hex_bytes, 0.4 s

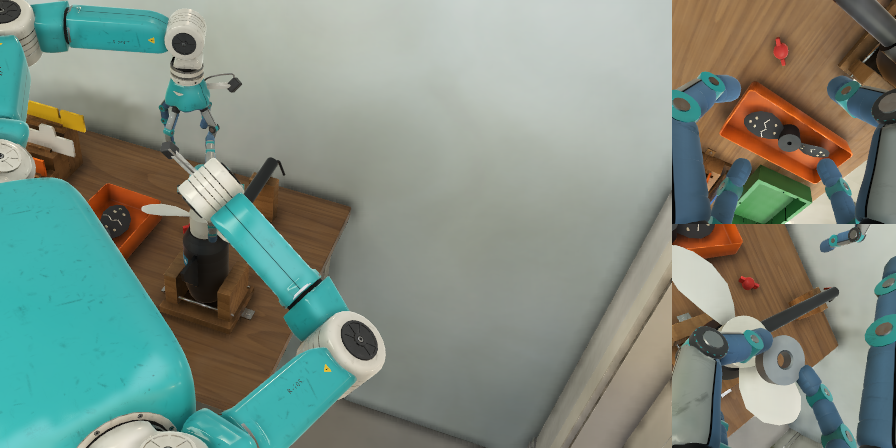R -133 786 927, -11 64 76, 99 0 14, 27, tips 0 -20 122, 83 0 119, 0 21 122, -83 0 119. L -204 830 1137, -1 100 0, 88 1 -48, 79, tips 0 47 123, 47 0 123, 0 -46 123, -47 0 123. Base. Camera 1877, 7 67 74, 100 -10 0

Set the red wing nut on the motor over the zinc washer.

7747709698267E17E4E6C80080080080080080080080080080080080083A7E7CC97ED8045EA5EE800800800800800800800800800800800800800800800
